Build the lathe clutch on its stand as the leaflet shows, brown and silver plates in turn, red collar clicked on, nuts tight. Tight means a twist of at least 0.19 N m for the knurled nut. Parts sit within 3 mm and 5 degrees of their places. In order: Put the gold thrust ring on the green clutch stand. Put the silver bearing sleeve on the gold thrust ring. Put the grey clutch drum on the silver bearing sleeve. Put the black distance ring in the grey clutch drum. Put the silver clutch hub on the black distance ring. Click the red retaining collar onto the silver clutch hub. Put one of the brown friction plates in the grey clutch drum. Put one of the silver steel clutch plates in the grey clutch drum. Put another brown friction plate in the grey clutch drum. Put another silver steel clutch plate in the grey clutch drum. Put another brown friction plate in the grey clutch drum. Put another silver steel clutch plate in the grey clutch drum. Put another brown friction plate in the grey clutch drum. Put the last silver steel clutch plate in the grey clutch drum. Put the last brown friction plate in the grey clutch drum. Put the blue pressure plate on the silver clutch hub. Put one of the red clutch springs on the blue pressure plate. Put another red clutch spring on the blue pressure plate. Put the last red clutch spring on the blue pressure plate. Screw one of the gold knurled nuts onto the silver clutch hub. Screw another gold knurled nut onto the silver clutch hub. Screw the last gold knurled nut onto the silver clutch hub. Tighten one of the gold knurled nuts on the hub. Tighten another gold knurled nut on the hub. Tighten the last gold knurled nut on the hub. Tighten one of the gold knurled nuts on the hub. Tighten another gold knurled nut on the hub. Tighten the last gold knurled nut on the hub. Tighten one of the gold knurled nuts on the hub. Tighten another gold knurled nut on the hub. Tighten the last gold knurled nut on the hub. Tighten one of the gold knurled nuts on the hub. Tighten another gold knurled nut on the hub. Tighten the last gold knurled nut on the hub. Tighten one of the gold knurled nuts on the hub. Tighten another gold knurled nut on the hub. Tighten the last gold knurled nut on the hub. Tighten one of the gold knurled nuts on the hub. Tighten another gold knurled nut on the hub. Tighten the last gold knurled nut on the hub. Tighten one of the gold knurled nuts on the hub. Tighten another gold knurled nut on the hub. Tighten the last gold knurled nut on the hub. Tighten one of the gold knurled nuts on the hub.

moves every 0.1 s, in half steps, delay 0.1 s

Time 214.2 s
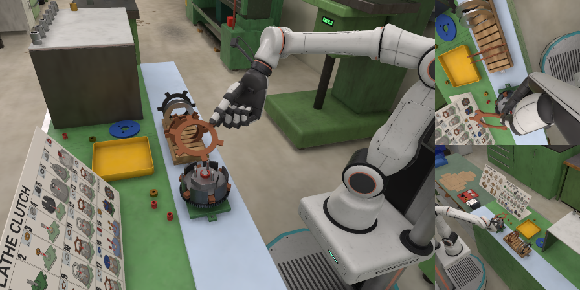C536 R502614432435520426507598520000t520558676i524576678m509564589r486561579l469559572e627556409

R534568452457504492500
R524566466472502493500
R514562480485500494500
R507554491
R504542499501498496500
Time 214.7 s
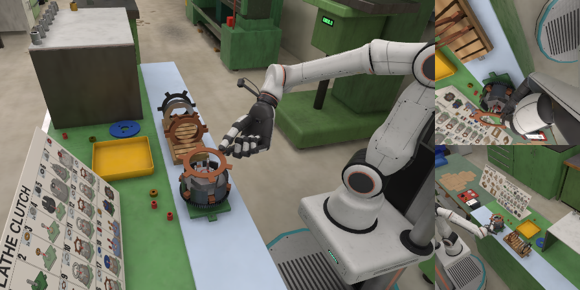C536 R508631422433501426512599491000t520558676i524575678m509564589r486561579l469559572e624555410

R502530499t508535485
R502518499
R502508499
R500502500
hold
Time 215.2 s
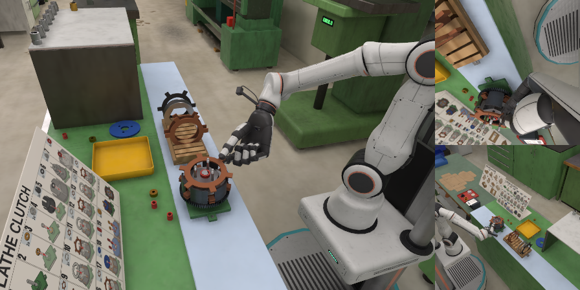C536 R509637422434503425514599492000t521557677i524575678m509564589r486561579l469559572e622555412

hold
R499504498492504503500
R499510498487506505500
R500512500
R502508499
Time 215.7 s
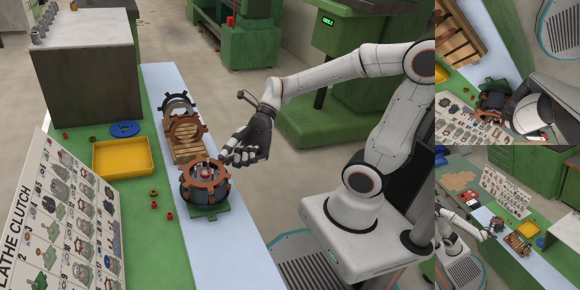C536 R508638422432498427512598486000t521557677i524575678m509564589r486561579l469559572e620555413

R502506499t508536484i506465483
R500506500
R500506500
R501504497
hold
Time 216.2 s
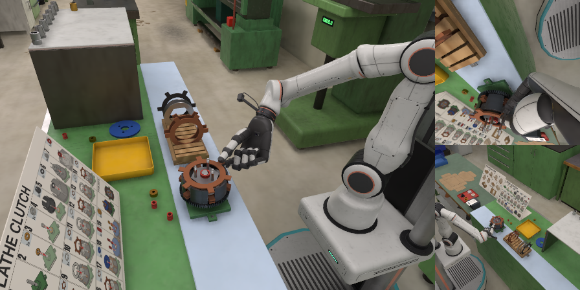C536 R508640422432498427512598486000t521557677i524575678m509564589r486561579l469559572e619555414

R499502498
R498504501
R499502503
R499502504t509536484
R501502504
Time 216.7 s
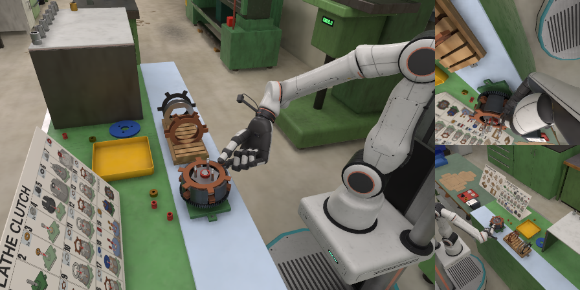C536 R508641422432498427512598486000t521557676i524575678m509564589r486561579l469559572e619555414

R503502501
R504502499
R503502497
R501502497
R499502498
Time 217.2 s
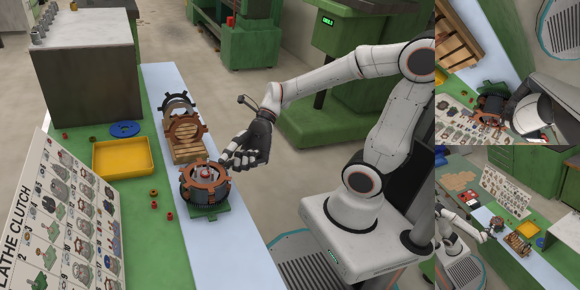C536 R508642422432498427512598486000t521557677i524575678m509564589r486561579l469559572e619555414

R498500501
hold
hold
hold
R500488500503498497500
R500478500507498495500
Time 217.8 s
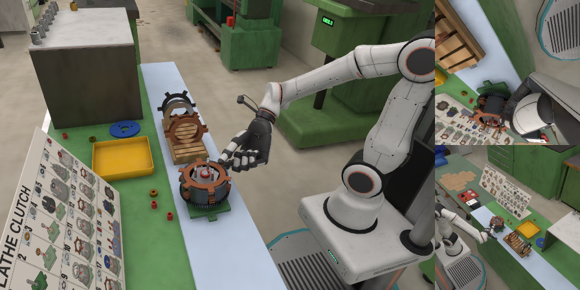C536 R508642422432498427512598486000t521557676i524575678m509564589r486561579l469559572e618555415

R497472499509500495500
R499476498509500495500
R500484500t510536484i506466483
hold
hold
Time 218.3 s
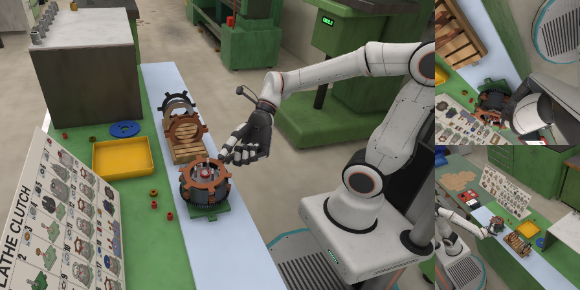C536 R508637422432506427517598493000t522557677i524575678m509564589r486561579l469559572e623555411

hold
R499502498498500505500
R499504498495502510500
R501504497494502513500
R501502497495500510500
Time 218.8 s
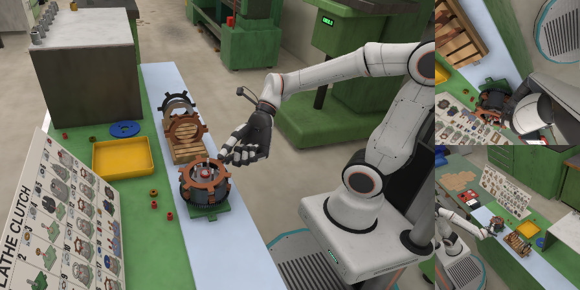C536 R508637422432502427513599491000t522557677i524575678m509564589r486561579l469559572e622555411

R500502500498500507500
R500500500
hold
hold
R502502499
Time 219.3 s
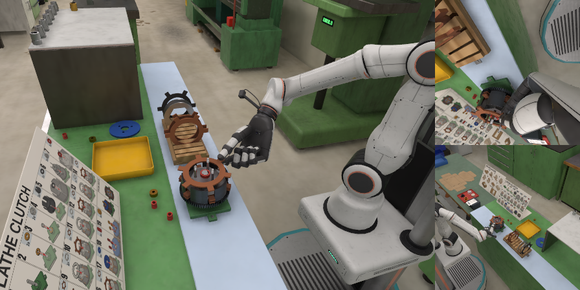C536 R508637422432498427508599489000t522557677i524575678m509564589r486561579l469559572e622555412

R502504499
R500506500
R500506500
R500508500
R502508499
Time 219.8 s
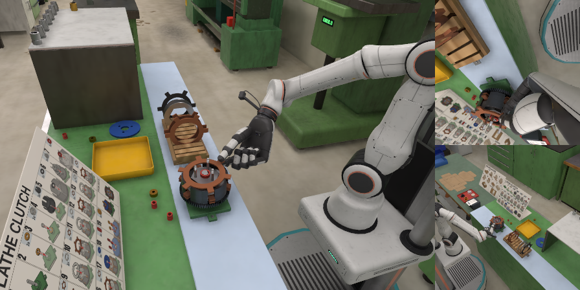C536 R508639422432498427508599489000t522557677i524575678m509564589r486561579l469559572e621555412

R502506499
R502502499499502498500
R501502497
R499502498
R498502501
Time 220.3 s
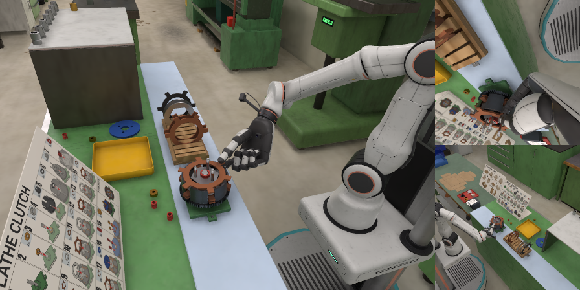C536 R508640422431498427509599489000t522557677i524575678m509564589r486561579l469559572e621555412

R496502501
R499502503
R501502504
R503502503
R504504501
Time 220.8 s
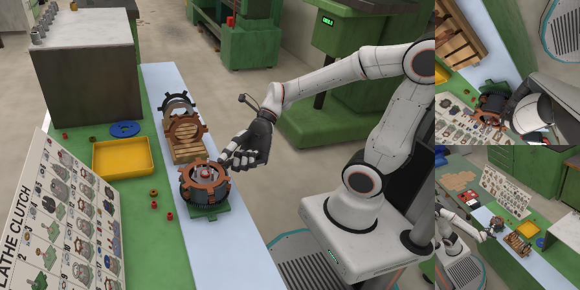C536 R508641422431498427509599489000t522557677i524575678m509564589r486561579l469559572e620555413

R503504497
R501502496
R497500499500498500500
R496500501
hold
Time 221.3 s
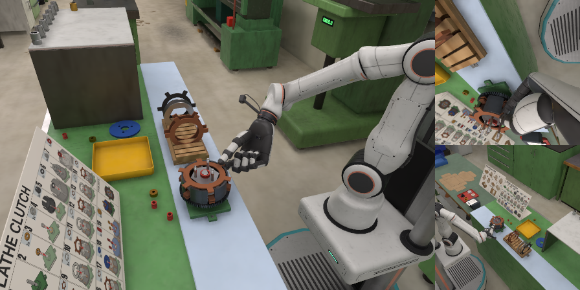C536 R508642422432498427509599489000t522557677i524575678m509564589r486561579l469559572e620555413

hold
R499488498504500499500
R499478498510498499500
R497472499512498498500
R497474499511500496500
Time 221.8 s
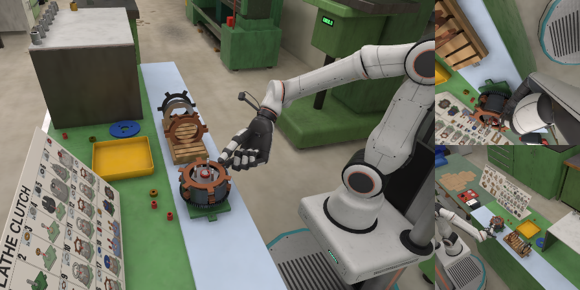C536 R508640422432501426510599493000t522557677i524575678m509564589r486561579l469559572e622555412

R499484498
hold
hold
R503502503494498506500
R504504505489498512500
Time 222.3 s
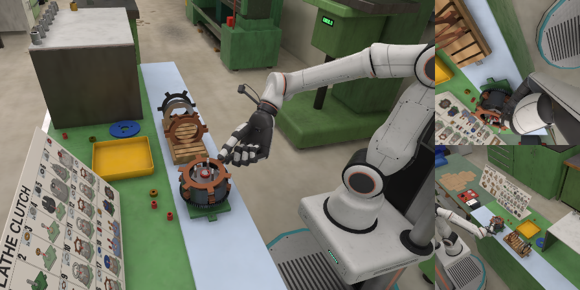C536 R508637422432506427512599498000t522557677i524575678m509564589r486561579l469559572e625555409

R501502504491500511500
hold
hold
hold
R503502501499502498500
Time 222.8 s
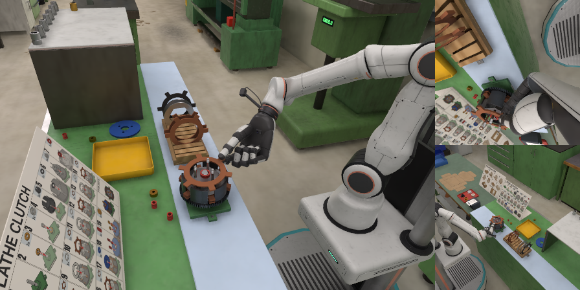C536 R508637422433498426505600493000t522557677i524575678m509564589r486561579l469559572e623555411

R503506501t510537483i506466484
R502508499
R500508500500500500500
R500508500
R500508500
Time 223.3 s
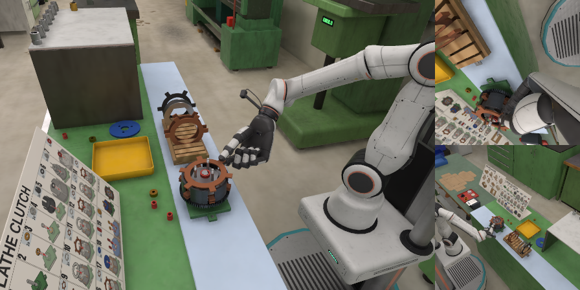C536 R509639422432499427506600493000t523557677i523575678m509564589r486561579l469559572e623555411

R502506499
R501502497
R499502498
R499502498
R498502501
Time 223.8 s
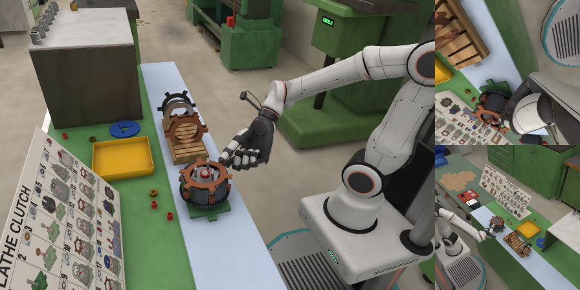C536 R509640422432499427506600493000t523557677i523575678m509564589r486561579l469559572e622555411

R499502503
R499502503
R501502504
R504502501
R504502499
